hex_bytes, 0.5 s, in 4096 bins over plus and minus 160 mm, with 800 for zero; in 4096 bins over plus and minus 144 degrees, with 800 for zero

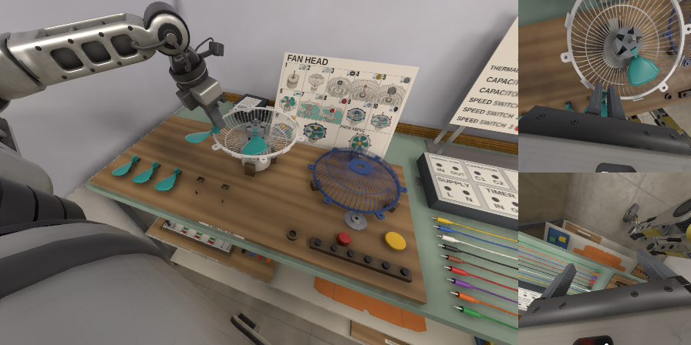R 398 219 -133, 0 100 0, -96 0 -29, 110. L -104 271 426, 22 95 20, 68 0 -73, 10. Base. Head 32 47. Camera 477, 0 73 68, 100 0 0

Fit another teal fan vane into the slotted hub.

800800800800800800000BE18F193078D81D94FFF2800800800800800
